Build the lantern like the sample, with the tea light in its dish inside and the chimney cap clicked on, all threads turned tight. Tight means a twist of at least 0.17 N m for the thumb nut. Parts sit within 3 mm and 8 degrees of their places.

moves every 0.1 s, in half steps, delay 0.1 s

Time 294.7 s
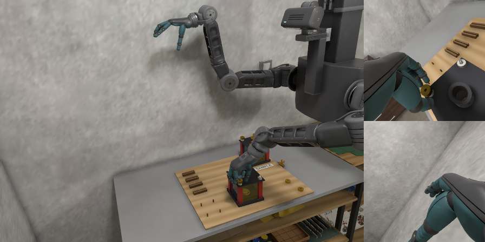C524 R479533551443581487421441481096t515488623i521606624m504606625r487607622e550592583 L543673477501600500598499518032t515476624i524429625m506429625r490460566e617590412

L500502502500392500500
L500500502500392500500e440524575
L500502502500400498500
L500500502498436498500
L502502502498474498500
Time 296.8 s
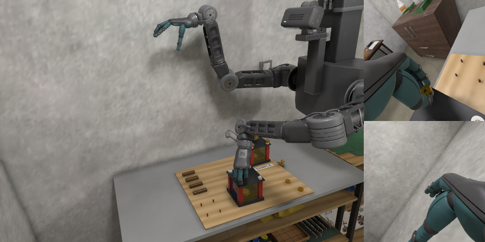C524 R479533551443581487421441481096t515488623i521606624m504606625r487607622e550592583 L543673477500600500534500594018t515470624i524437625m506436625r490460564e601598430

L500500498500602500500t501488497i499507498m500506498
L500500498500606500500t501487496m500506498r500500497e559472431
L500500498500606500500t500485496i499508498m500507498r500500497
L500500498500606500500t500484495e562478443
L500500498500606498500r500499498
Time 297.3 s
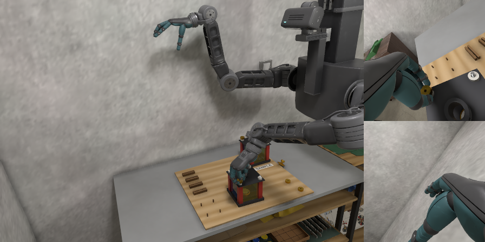C524 R479532551443581487422441481096t515488623i521606624m504606625r487607622e550592583 L543673477500600499593500536017t516470624i523438625m506437625r490460559e614592415

L500502498500602498500i499508497m499507497r500499498e540464471
L500502498502582500500i499509497e517458494
L500500498502560500500
L498500498502548498500r500498499
L499500496500544498500
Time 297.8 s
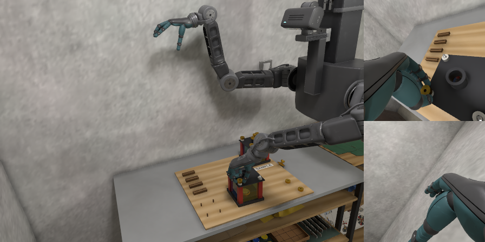C524 R479533551443581487421441481096t515488623i521606624m504606625r487607622e550592583 L543673477500600499591500458017t515469624i524438625m506437625r490459557e622583410

L498500498500546500500e503516494
L498500498500548502500e510556481
L498500498500550500500e511578479
L496500498500552500500
L496500498500556500500
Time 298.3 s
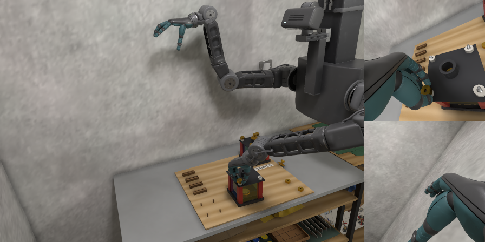C524 R479533551443581487421441481096t515488623i521606624m504606625r487607622e550592583 L543673477500600499565500424017t515469624i524438625m505437625r490457556e623590408

L498500498500568500500
L496500499498582500500
L496500499498594500500e450534544
L496500499500602500500
L496500499500606500500e428516573
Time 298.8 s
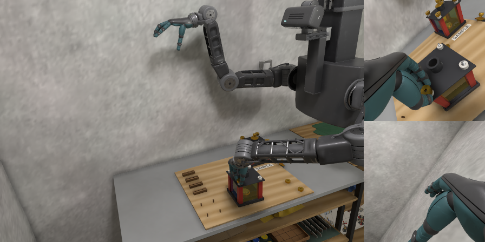C524 R479533551443581487421441481096t515488623i521606624m504606625r487607622e550592584 L543673477500600499505499400017t516469624i524438625m505438625r490457556e617602412

L496500499498608500500
L498500502496608499500
L498500502498608500500e442498589
L498500502498608500500
L498500502496610499500
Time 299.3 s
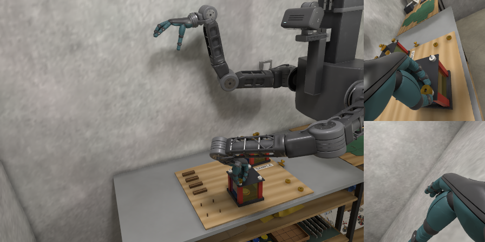C524 R479533551443581487421441481096t515488623i521606624m504606625r487607622e550592583 L543673477499600501421500438017t516469624i524437625m505438625r490457556e601605432

L498500502496610499500e469486567
L498498502496606499500t499486496i498508498m501506498
L500498502496576499500t499494498i499504499m500503499
Lt500501500i500499500m499500500
L498500500t500503500i500498500m499498500
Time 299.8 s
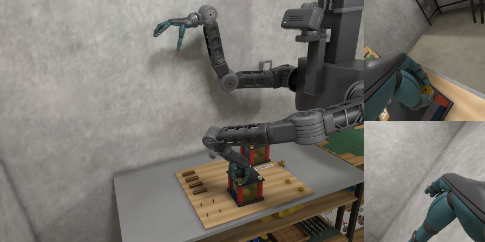C524 R479532551443581487421441481096t515488623i521606624m504606625r487607622e550592583 L543673477500600501402500522017t516469624i524437625m506437625r490457556e594602446

L498500500498498502500t500504500i500496500m500496500
L500500500500468502500t500506500i500494500m501494500r500501503e503502490
L500500498500426500500t499505500i499494499m501494500r500501505
L499500496500400500500i499497500m501497500r500501505e517512460
L500500498500394500500r500501506
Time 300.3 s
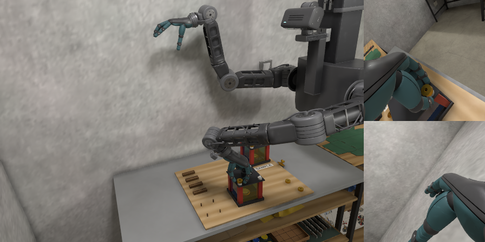C524 R479532551443581487422441481096t515488623i521606624m504606625r487607622e550592583 L543673477499600500400499501030t516475624i524430625m506431625r490458558e594603444

L500498500500396500500r500501505
L500500498502396500500r500501504e547504419
L500502498502394500500
L502500498500394500500e564494413
L502500498500394500500
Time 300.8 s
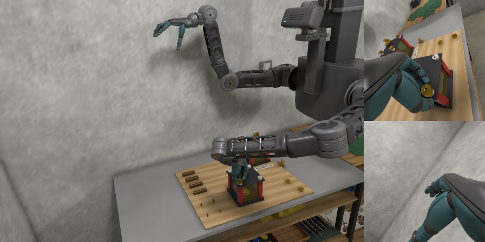C524 R479533551443581487421441481096t515488623i521606624m504606625r487607622e550592583 L542673477500600499442499419032t515477624i523429626m506430625r490459565e604605426

L502498500502394502500r500500501e570482424
L502500500502398502500
L502500500502402502500e551454452
L502500502502414502500
L502498500502432502500e520438486
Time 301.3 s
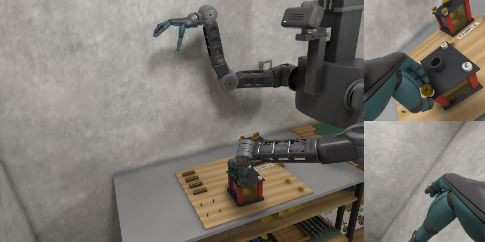C524 R479533551443581487421441481096t515488623i521606624m504606625r487607622e550592583 L543673476500600499531499405032t515477624i523430626m506430625r490459566e620599409

L502498500500444500500
L500500500500450500500
L502502500500450500500e499464506
L502500502502450500500e504486499
L502500502502448500500
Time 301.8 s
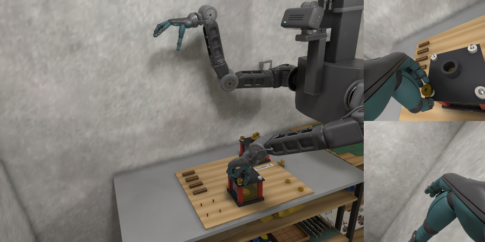C524 R479533551443581487421441481096t515488623i521606624m504606625r487607622e550592583 L543673476500600499575499434032t515477624i523430626m506430625r490459566e623585409

L500500502500448500500
L500500500500442500500
L500500500500428500500e487524506
L498498502500414500500
L496498503500404502500e455522535
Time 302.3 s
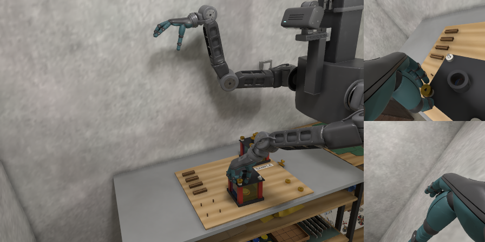C524 R479533551443581487421441481096t515488623i521606624m504606625r487607622e550592583 L544673476501600499598499481032t515477624i523430626m506430625r490459566e622589409

L498500502500398502500
L500500502500394500500e438516559
L500500502500392500500
L498500502500392500500e441528569
L500502502500398500500
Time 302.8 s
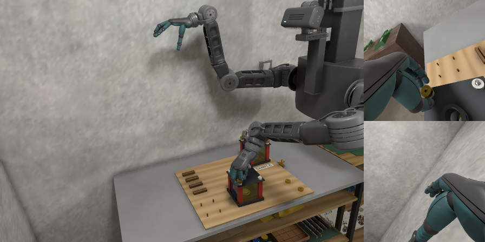C524 R479532551443581487421441481096t515488623i521606624m504606625r487607622e550592583 L543673477500600500575500566032t515477624i523430626m506430625r490459566e609594421

L502500502498432498500
hold
hold
L502502498500500500500
hold
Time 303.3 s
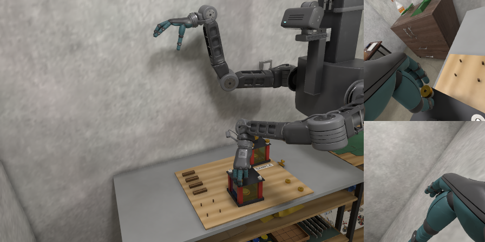C524 R479533551443581487421441481096t515488623i521606624m504606625r487607622e550592583 L543673477500600500535500594032t515477624i523430626m506430625r490459566e602599430

hold
L498500502
Lt500496500i500505500m500505500
L498500502
Li500506500
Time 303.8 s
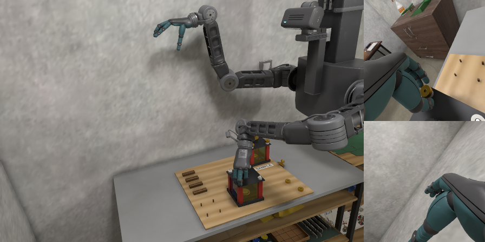C524 R479533551443581487421441481096t515488623i521606624m504606625r487607622e550592583 L543673477500600500534500594031t515476624i523430626m506431625r490459566e602599430

Lt500497500i500506500m500505500
Lt500497500i500506500m500505500
Li500506500m500499500
Lt500501500i500502499m500501499
Lt500495498i499504498m500504498r500500499
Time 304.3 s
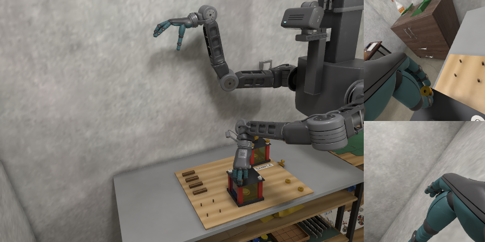C524 R479533551443581487421441481096t515488623i521606624m504606625r487607622e550592583 L543673477500600500534500594020t515472624i524438626m506435626r490459566e602599430

Lt501489498i499506498m499508498r500500497
Lt501491498m499506498
L502500502500508500500t501490498i499507498m500507498r500500497e500488498
L502500500500542500500r500500497e513478475
L502500500500580498500t500489497
L502500498500602498500i499507498m500508497r500500497e551472434
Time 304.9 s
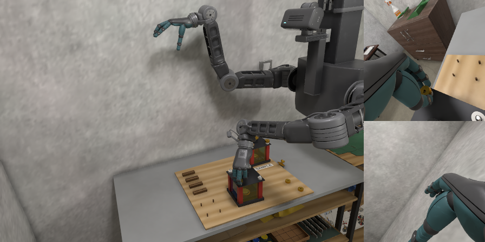C524 R479533551443581487422441481096t515488623i521606624m504606625r487607622e550592583 L543673477500600500546500589017t516470624i524439625m506436625r490459562e603597428

L502500498500606500500t500486496r500500497
L502500498500606500500i498508497m499508496e565478432
L500500498500606500500r500499497
L501500496502606500500m499508497e554478457
L501502496502602500500e538458475
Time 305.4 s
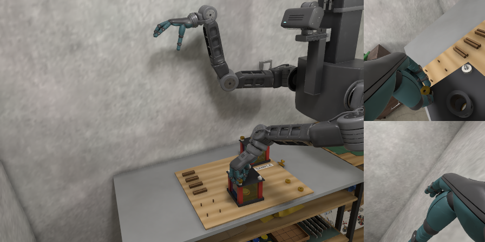C524 R479533551443581487421441481096t515488623i521606624m504606625r487607622e550592583 L543673477501600499599499516016t516470624i524440625m506437625r490459558e617592412

L501500494500582500500t499485495r499499499
L499500494500560500500
L499500494500550500500
L497500494500548500500
L495500495500548500500t498486496r500499499e503518494
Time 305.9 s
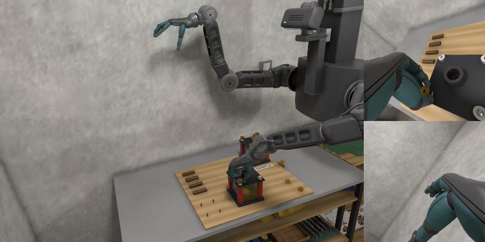C524 R479533551443581487421441481096t515488623i521606624m504606625r487607622e550592583 L543673477500600499586499449016t517469624i523439625m506437625r489458556e622583410

L495500495500550500500
L495500495500550500500
L495500495500552500500
L495500495500560500500t497485495i499507498
L495500495500574500500
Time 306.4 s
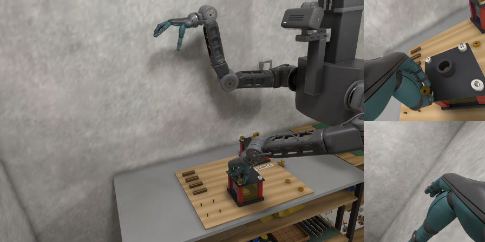C524 R479533551443581487421441481096t515488623i521606624m504606625r487607622e550592583 L543673477500600499555499417017t517470624i523440625m506438625r489457555e622592408

L493500495500588500500e464546532
L492500497500598500500e443534551
L492500499500604500500t496486496e433524566
L496500501500606498500e429520578
L496500501500606498500
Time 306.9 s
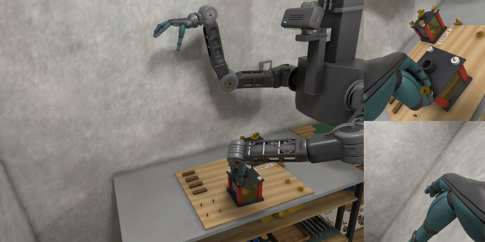C524 R479533551443581487421441481096t515488623i521606624m504606625r487607622e550592583 L543673476499600499480499402016t516470624i524439625m506437625r489457555e612603417

L496500503500608498500e436504593
L498500504498608500500
L497500506498608500500
L499500506498608498500e464492576
L499500506498608498500t495485495
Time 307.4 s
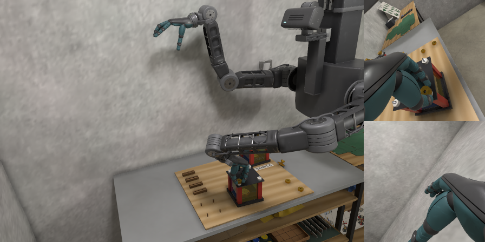C524 R479533551443581487421441481096t515488623i521606624m504606625r487607622e550592583 L543673476499600500408499460017t516470624i524440625m506438625r489457555e597604438

L501500506498596498500t496489497i499505498m500505498e482482544
L502500502498558500500t500497499i500503499m500501500
Lt501501500i500500499m500497501
L500500500500502500500t500503500i500498500m500495501
L500500500500490498500t499505500i500495500m500493500r500500501
